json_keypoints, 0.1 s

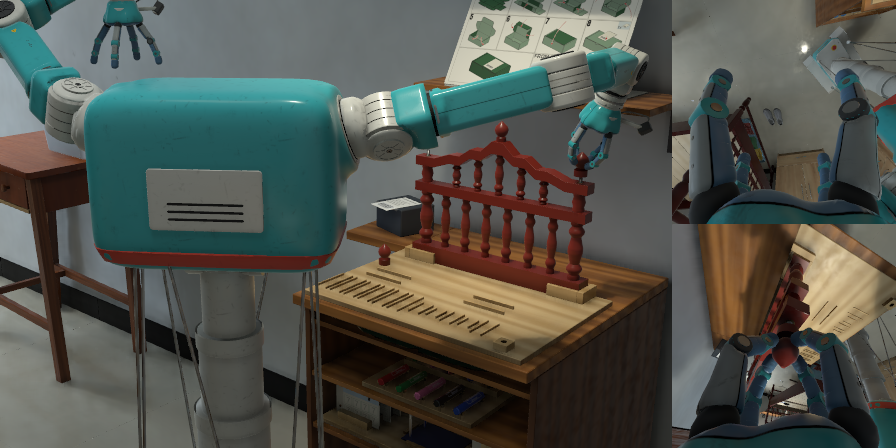R 364 -674 315, 18 28 -94, -57 81 13, 25, tips 0 -17 123, 19 0 123, 0 21 124, -18 0 123. L 439 312 505, 0 0 -100, 0 -100 0, 126, tips 0 73 123, 73 0 123, 0 -73 123, -73 0 123. Base. Camera -1501 -368 746, 95 11 -30, 11 -99 -1
{"right": {"points": [342.5, -707.3, 428.2, 377.2, -691.7, 312.1, 351.7, -655.3, 318.1], "thumb": [0.0, -17.4, 123.5], "index": [19.1, 0.0, 123.0], "middle": [0.0, 20.9, 123.6], "ring": [-18.4, 0.0, 123.1]}, "left": {"points": [439.7, 311.8, 624.6, 439.3, 238.6, 504.7, 439.4, 384.7, 504.5], "thumb": [0.0, 72.7, 123.1], "index": [72.8, 0.0, 123.1], "middle": [0.0, -72.8, 123.1], "ring": [-72.8, 0.0, 123.1]}, "base": [0.0, 0.0, 0.000]}

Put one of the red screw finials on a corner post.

{"right": {"points": [341.7, -706.9, 422.9, 372.3, -685.3, 307.9, 355.3, -661.0, 311.8], "thumb": [0.0, -7.2, 119.1], "index": [3.2, 1.0, 116.0], "middle": [3.0, 3.8, 115.6], "ring": [-6.3, 1.0, 117.2]}, "left": {"points": [439.6, 312.0, 624.6, 439.2, 238.7, 504.7, 439.3, 384.8, 504.5]}, "base": [0.0, -0.1, 0.000]}
